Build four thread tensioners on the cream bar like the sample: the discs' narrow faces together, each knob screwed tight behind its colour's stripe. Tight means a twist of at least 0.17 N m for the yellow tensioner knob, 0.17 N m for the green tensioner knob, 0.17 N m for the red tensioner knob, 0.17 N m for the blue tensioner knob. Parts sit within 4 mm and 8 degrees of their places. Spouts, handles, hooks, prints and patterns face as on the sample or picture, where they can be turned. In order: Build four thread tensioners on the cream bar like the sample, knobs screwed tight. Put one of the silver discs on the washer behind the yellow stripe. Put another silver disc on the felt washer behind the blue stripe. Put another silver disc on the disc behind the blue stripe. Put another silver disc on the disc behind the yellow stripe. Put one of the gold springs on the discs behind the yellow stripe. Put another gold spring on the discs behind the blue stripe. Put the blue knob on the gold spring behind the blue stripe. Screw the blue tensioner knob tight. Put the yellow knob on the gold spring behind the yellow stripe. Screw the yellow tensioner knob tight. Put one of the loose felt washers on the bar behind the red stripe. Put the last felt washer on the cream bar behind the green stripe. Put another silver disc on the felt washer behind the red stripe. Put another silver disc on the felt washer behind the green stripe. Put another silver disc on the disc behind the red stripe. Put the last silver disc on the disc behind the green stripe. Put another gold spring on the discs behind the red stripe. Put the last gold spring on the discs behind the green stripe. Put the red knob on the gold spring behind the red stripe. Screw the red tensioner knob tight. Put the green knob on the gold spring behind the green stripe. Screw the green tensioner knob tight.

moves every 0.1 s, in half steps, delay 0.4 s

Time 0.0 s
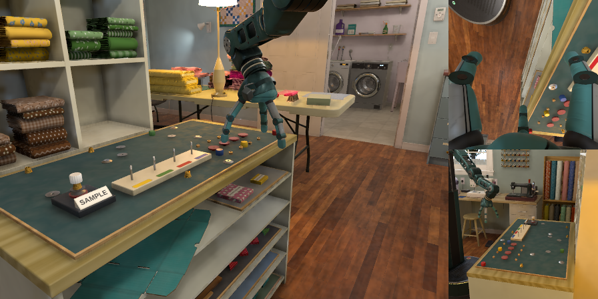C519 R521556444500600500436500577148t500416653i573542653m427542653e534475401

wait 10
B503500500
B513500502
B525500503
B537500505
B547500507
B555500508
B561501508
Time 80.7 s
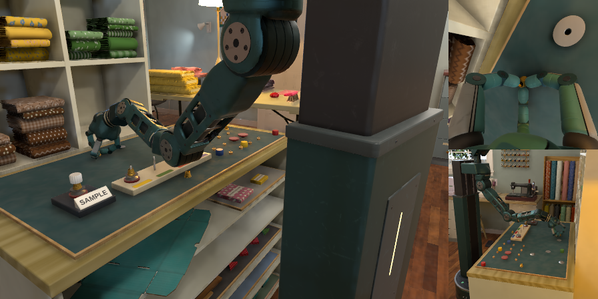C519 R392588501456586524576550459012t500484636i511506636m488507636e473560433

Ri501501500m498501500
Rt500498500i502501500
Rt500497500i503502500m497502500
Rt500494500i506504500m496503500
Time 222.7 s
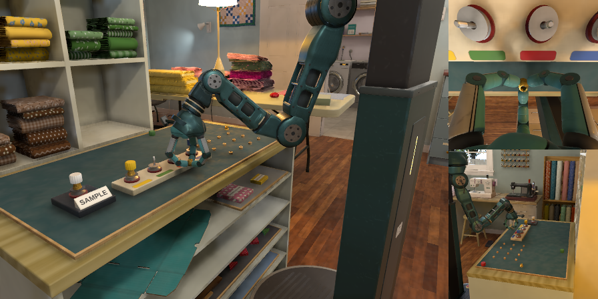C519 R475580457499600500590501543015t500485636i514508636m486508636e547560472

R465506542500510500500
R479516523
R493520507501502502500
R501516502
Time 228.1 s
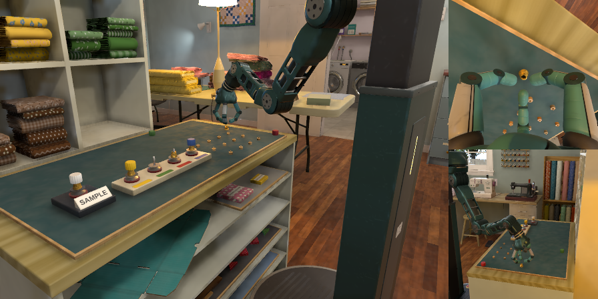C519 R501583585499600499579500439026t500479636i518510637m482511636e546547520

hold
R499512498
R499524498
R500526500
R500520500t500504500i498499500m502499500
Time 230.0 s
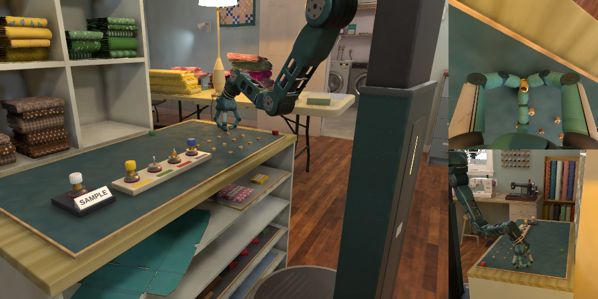C519 R501590585500600501579500439015t500486636i514508636m486508636e547548518

R469450423498482501500
R465462409497480499500
R460472402499478498500
R461480399499476498500
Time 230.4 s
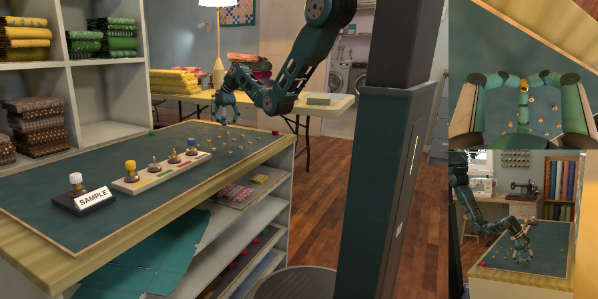C519 R500584583500600500580500440015t500486636i514508636m486508636e546548517

R461484399500474500500
R459488400498474501500
R459492400497474499500
R460494397497472499500
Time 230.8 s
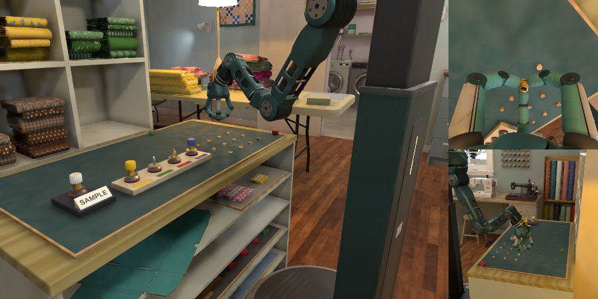C519 R492573562500600500588500453015t500486636i514508636m486508636e543551510

R460496397498472501500
R461498399500472500500
R459500400500470500500
R459500400498470501500
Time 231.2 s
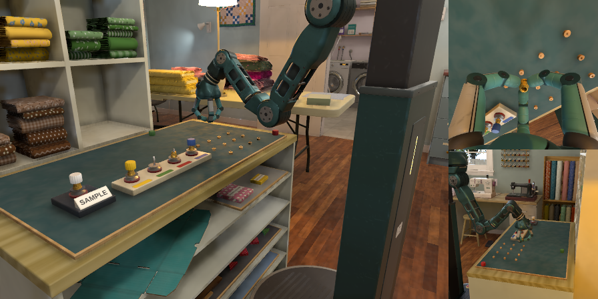C519 R483570540500600501596500471015t500486636i514508636m486508636e540553501

R461500399497470499500
R461500399497470499500
R461500399498470501500
R459500400498472501500
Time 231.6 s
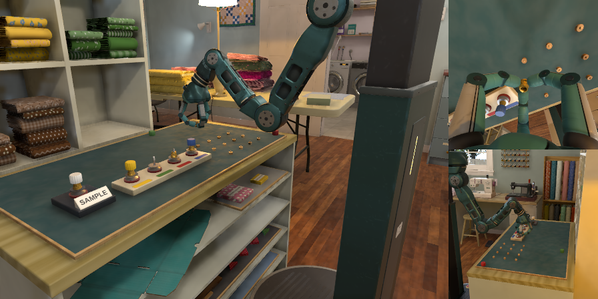C519 R476570521500600501599500490015t500486636i514508636m486508636e537555493

R459500400500472500500
R461502399500474500500
R461502399498474501500
R462504405498476501500
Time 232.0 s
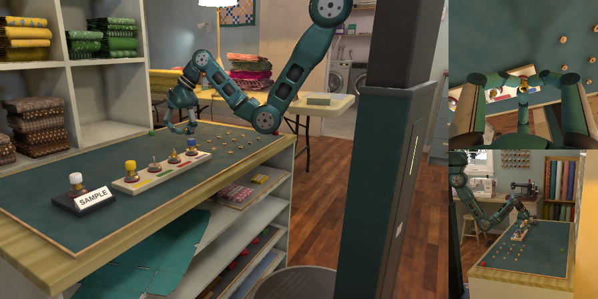C519 R467570498500600500599500513015t500486636i514508636m486508636e533554485

R466504415498480501500
R473504429498484501500
R481506448498488501500
R488512470
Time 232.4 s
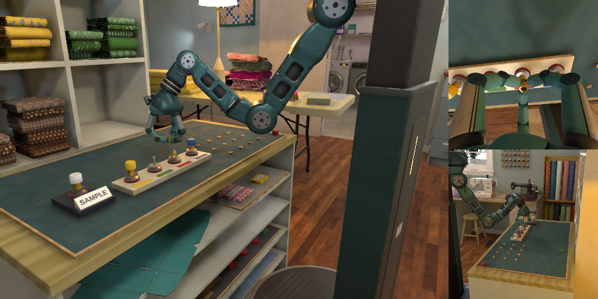C519 R457570473501600501593499536015t500486636i514508636m486508636e526551477

R494516487498498501500
R499512498
hold
hold
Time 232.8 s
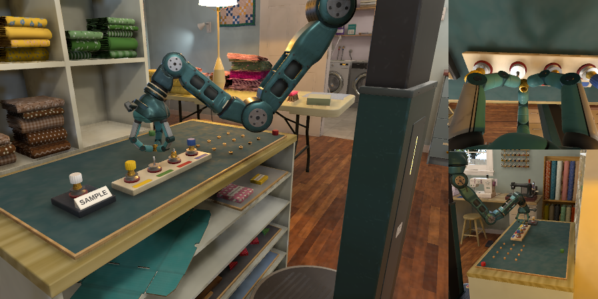C519 R451571458501600500588499547015t500486636i514508636m486508636e522548471

hold
hold
R500502500
R498506501
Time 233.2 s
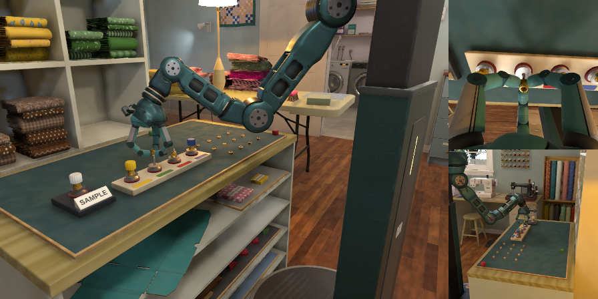C519 R450574456500600500587500548015t500486636i514508636m486508636e522548470

R498508501
R500512500
R500516500
R500520500
R500520500
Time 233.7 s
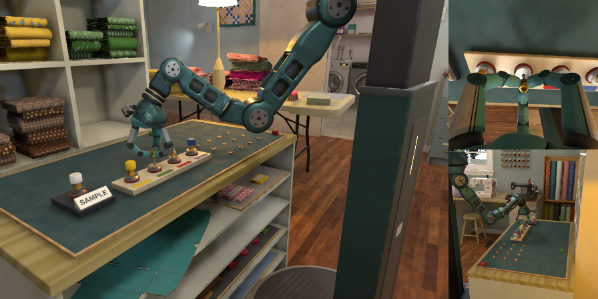C519 R449575456500600500588500548015t500486636i514508636m486508636e523549470

R500518500t500507495i488493492m512494492
R500512500t500503498i496498497m504498497
R500508500t500499500i501500500m499500500
Rt500498500i501501500m499501500
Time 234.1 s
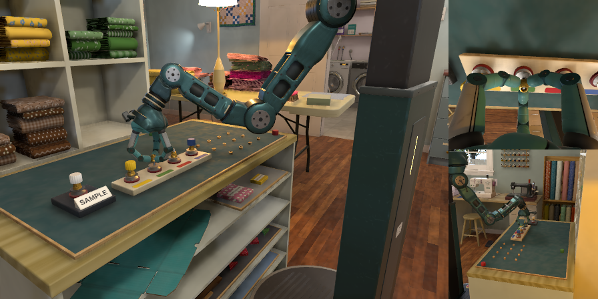C519 R449579456500600499588500548015t500486636i514508636m486508636e524549471

Rt500497500i502501500m498501500
Rt500497500i503502500m497502500
Rt500495500i503502500m497502500
hold
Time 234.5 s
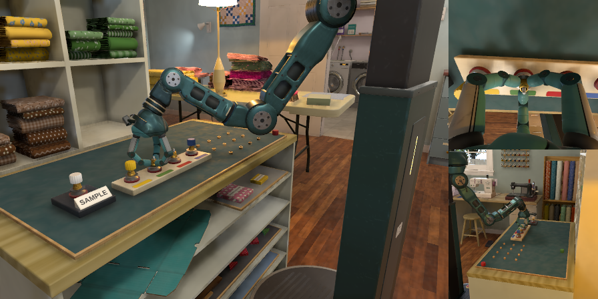C519 R449581456500600500588500548016t500485636i515508636m486508636e525550471

R500494500t500496500i503502500m497502500
R500480500t500496500i503502500m497502500
R501466502
R504460507
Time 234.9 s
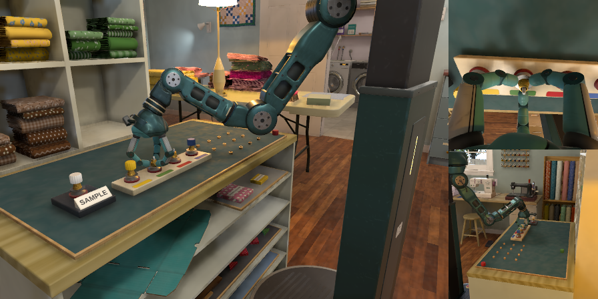C519 R449581456500600500588500548023t500480636i518510636m482510636e525550471

R515460516
R533468536500504500500
R552478554500508500500
R565484567502510499500
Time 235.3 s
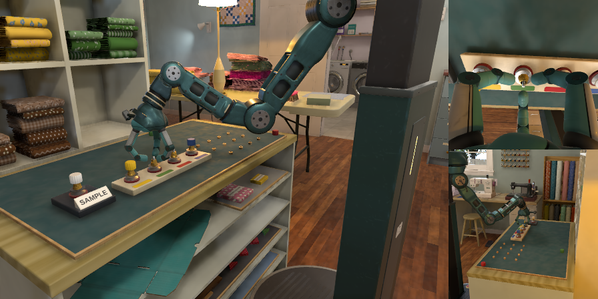C519 R449577456500600500588500548030t500476636i520512636m480512636e524549471

R570488574502510499500
R571492576499512498500
R572494577499514498500
R573496576501516497500
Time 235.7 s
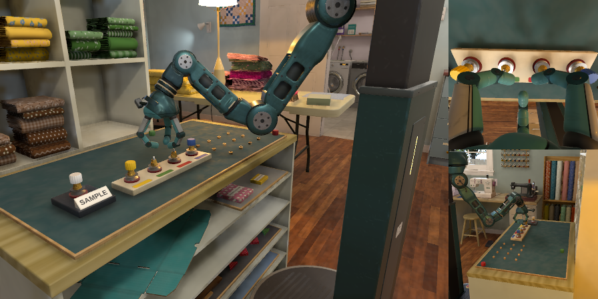C519 R458570465499600500589501545032t500476636i521512636m479512636e526551474

R573496576502518499500
R572498577502520499500
R572498577501522497500
R571498576501524497500
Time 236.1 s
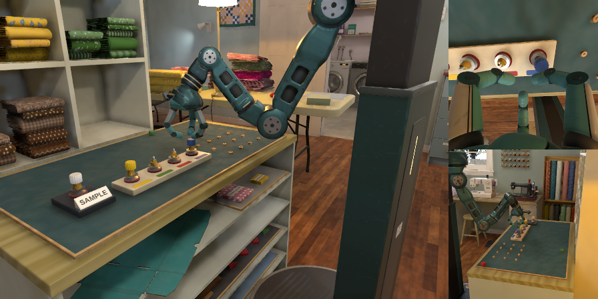C519 R472568480499600499593501537032t500476636i521512636m479512636e536556480

R571500576502526499500
R572502577502528499500
R572500577501530497500
R572500575501532497500
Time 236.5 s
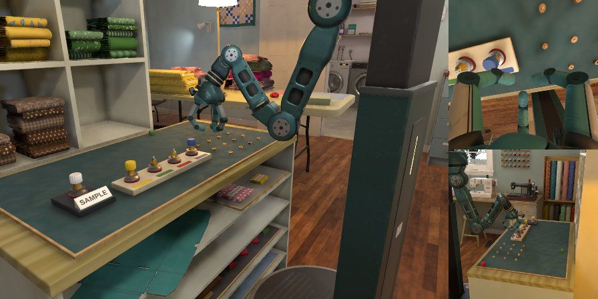C519 R490567499499600499598501521032t500476636i521512636m479512636e546559485

R571502576502532499500
R571504576502532499500
R572504577502534499500
R572506577502534499500
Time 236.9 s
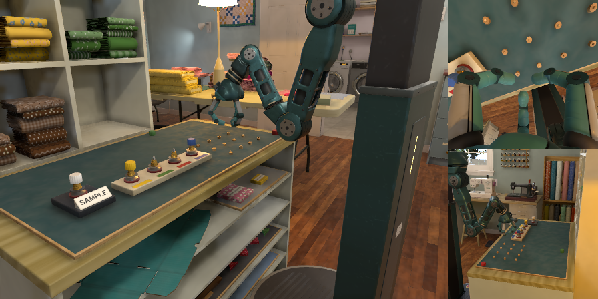C519 R506567515500600500600500499032t500476636i521512636m479512636e554561488

R570508579502532499500
R570510579502530499500
R571512576501530497500
R571516576501528497500
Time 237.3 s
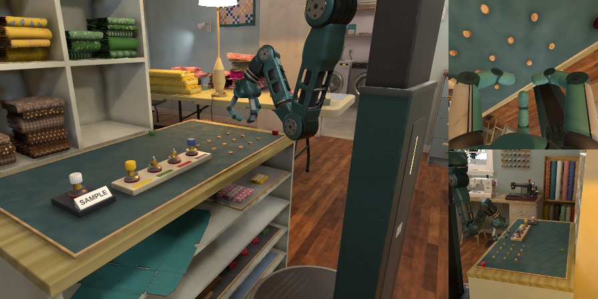C519 R522568532499600500596501473032t500476636i521512636m479512636e560561491

R568520575502526499500
R562528570502522499500
R553538559502518499500
R536546541502512499500
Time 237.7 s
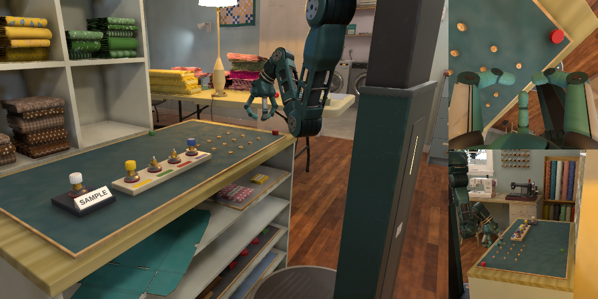C519 R538570548500600499588500452032t500476636i521512636m479512636e565561496

R519546521502506499500
R507538507
R501526502
hold
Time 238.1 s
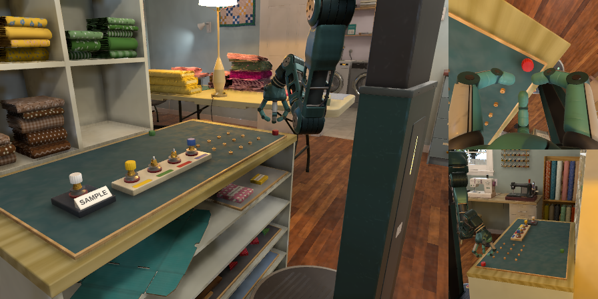C519 R551577562500600499579500439032t500476636i521512636m479512636e568560500

hold
hold
hold
hold
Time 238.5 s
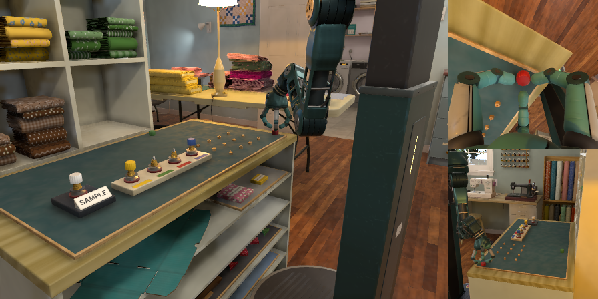C519 R553585564500600500578500438032t500476636i521512636m479512636e569561497

hold
R500512500
R499522498
R499522498
R500518500t500504500i498499500m502499500
R500514500t500506500i496498500m504498500
R500508500i496498500
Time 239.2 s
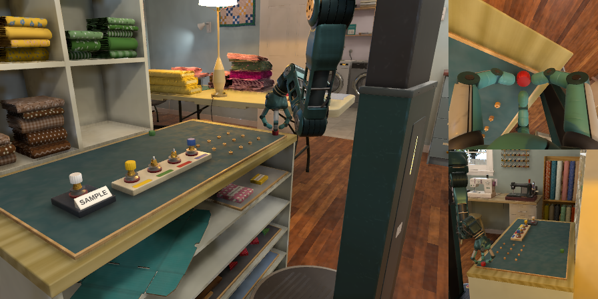C519 R553585564500600500578500438032t500476636i521512636m479512636e569561496

Rt500504500i496497500m504498500
Rt500498500i499500500m501500500
Rt500500499i497498498m503499498
Rt500502497i495497496m505497496
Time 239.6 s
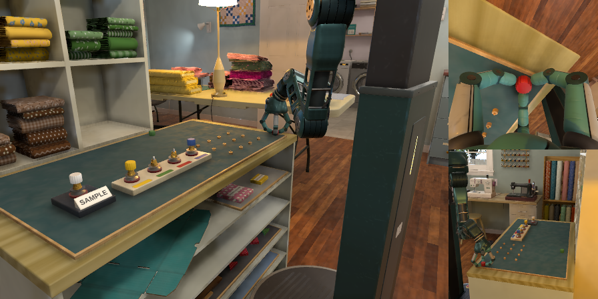C519 R552590564500600500578500438027t500479636i520511636m481511636e569561494

Rt500505497i493496495m506496495
Rt500504498m506497497
hold
R500490500e500490500
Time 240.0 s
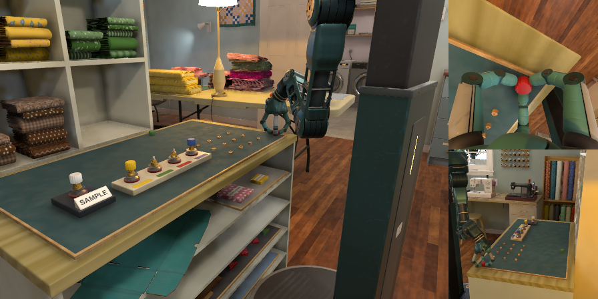C519 R552590564500600500578500438024t500480636i518510636m483510636e569561494

R500478500i495497497e500478500
R500472500e500472500
R500480500i495496497e500478500
hold
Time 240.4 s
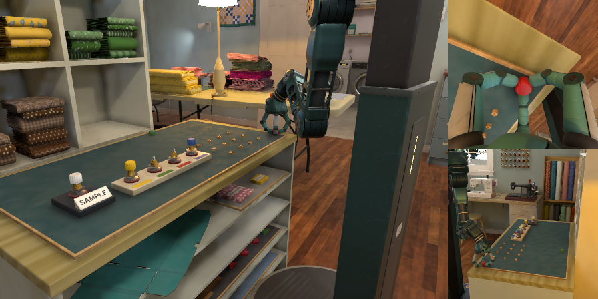C519 R552590564500600500578500438021t500481635i517510635m483510635e569561494

hold
hold
hold
R500490500
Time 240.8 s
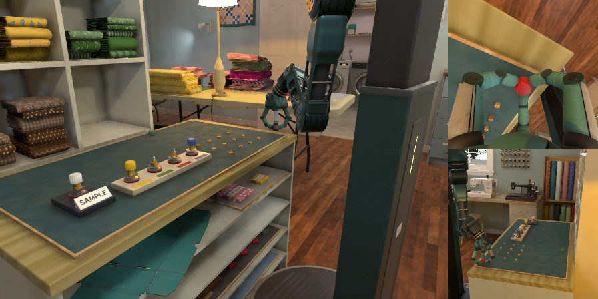C519 R552585564500600500578500438021t500481635i517510635m484510635e569557494

R499480498
R492468495500496500500
R485460491500492500500
R469458485500484500500
R453460478498476501500
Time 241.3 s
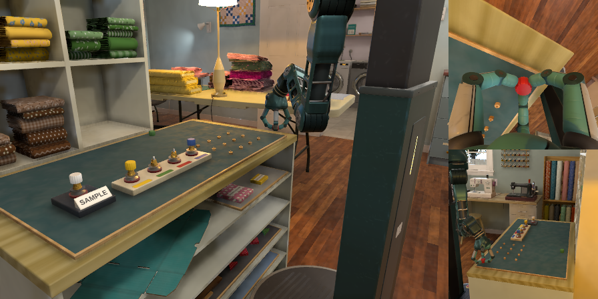C519 R552584564500600500578500438021t500481635i517510636m484510635e569556494

R440466470498470501500
R431472464500466500500
R428478459500462500500
R428484456498462501500
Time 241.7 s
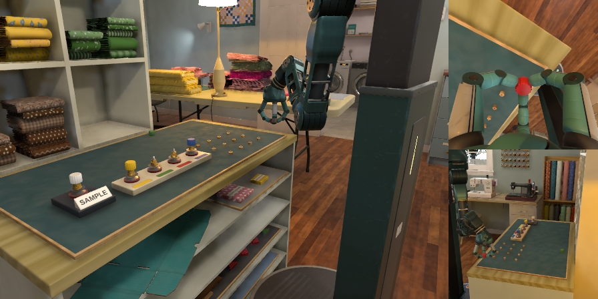C519 R549576562500600501582500443021t500481635i517510636m484510635e568556497

R430490455498462501500
R429492453498462501500
R431492452500464500500i495496497m505496497
R433494448500462500500i495496497m505496497
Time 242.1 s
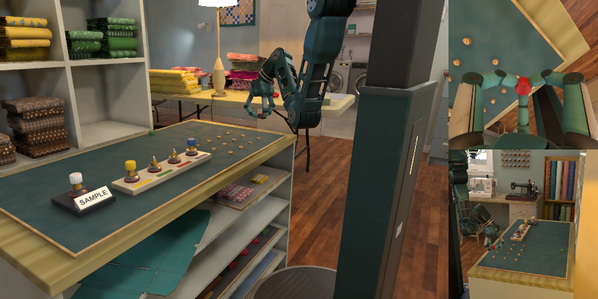C519 R534570554500600501594500466021t500481635i517510636m484510635e564555499

R434496445498462501500i495496497m504496497
R436498446498464501500i495495497m504496497
R437498443498464501500i495495497m504496497
R439498439498462501500i495495497m504496497
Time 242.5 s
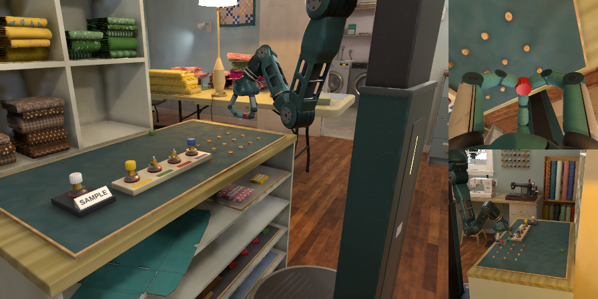C519 R520568545500600500600500491021t500481635i517510636m484510635e558554499

R442498440498464501500i495495497m504496497
R443500437498464501500i495495497m504496497
R444500436499464503500i495495496m504496497
R446500435499464503500i495495496m504496497
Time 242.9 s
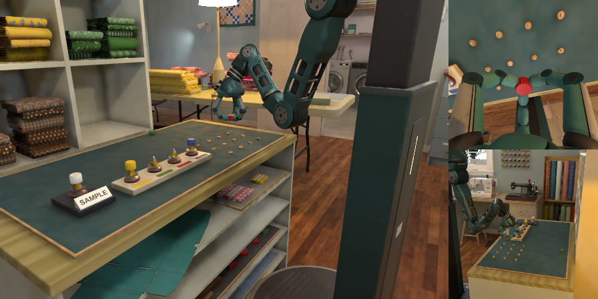C519 R504567532501600500597499522021t500481635i517510636m484510635e552553497

R449500433500464500500i495495496m504496497
R451500432500466500500i495495497m504496497
R451500432498466501500i495495497m504496497
R453502431498466501500i495495497m504496497
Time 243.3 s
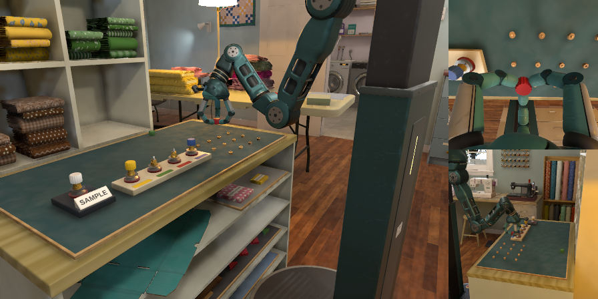C519 R491567518500600500587500549021t500481635i517510636m483510635e546552495

R454502430498466501500i495495496m504496497
R455502427498466501500i495495496m504496497
R456504428498466501500i495495496m504495497
R457506430500468500500i496495497m504495498
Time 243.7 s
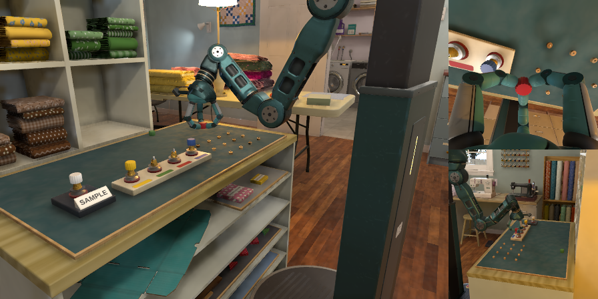C519 R480567503500600500571500570021t500481635i517510636m483510635e539551492

R461506437500472500500i496495497m504495498
R467508445498476501500i496495497m504495497
R474512457498480501500i496495497m504495497
R482516469498486501500i496495497m504495497
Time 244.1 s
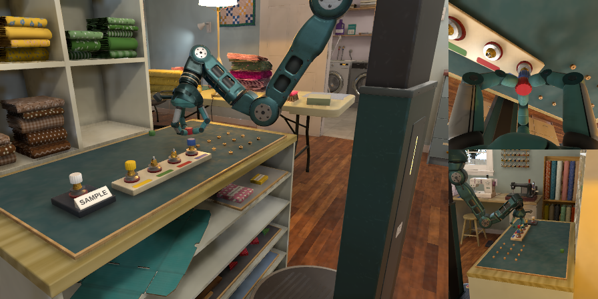C519 R470568487500600500550500586021t500481635i517510636m483510635e531548487

R490518485i496495497m504495497
R497518495500498500500i496495497m504495497
Ri496495497m504495497
Ri496495497m504495497
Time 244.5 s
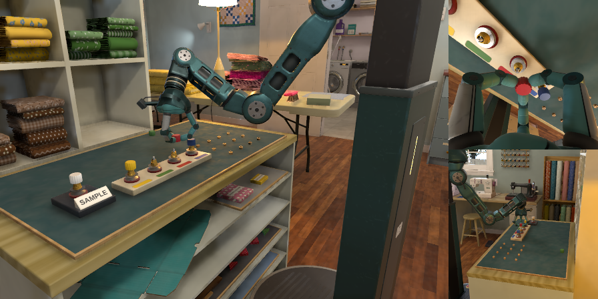C519 R463570475501600500533500594021t500481635i517510636m484510636e525545483

R501500502499500503500i496495497m504495497
Ri496495497m504495497
R500500500500500500500i496495497m504495497
Ri496495497m504495497
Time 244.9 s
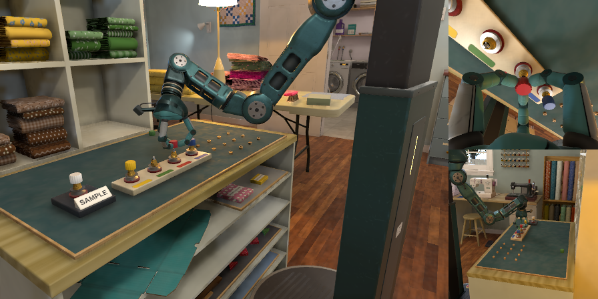C519 R461574473501600500530500595021t500481635i517510636m484510636e525545481

Ri496495497m504495497
Ri496495497m504495497
Ri496495497m504495497
R500502500i496495497m504495497
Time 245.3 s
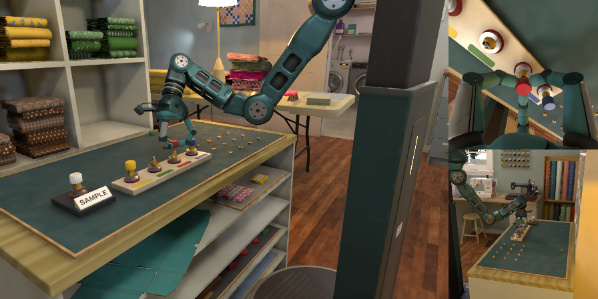C519 R461574473500600500530500595021t500481635i517510636m484510636e525545482

R500506500500502500500i496495497m504495497
R502508499500508500500i496495497m504495497
R502508499500516500500i496495497m504495497
R500506500500522500500i496495497m504495497
R501506502500524500500i496495497m504495497
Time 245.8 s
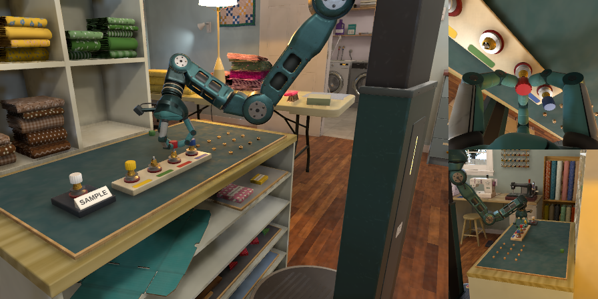C519 R461574473500600500530500595021t500481635i517510636m484510636e525545482

R500506500500522500500i496495497m504495497
R500506500500518500500i496495497m504495497
R500504500500512500500i496495497m504495497
Ri496495497m504495497
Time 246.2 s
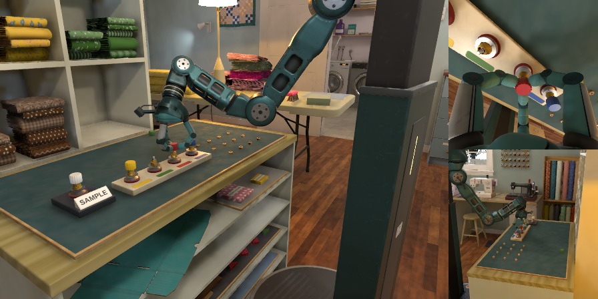C519 R461576473500600500542500591021t500481635i517510636m484510636e527547481

Ri496495497m504495497
Ri496495497m504495497
R500502500500500500500i497496498m503496498
R500502500500506500500t500501500i499499500m501499500
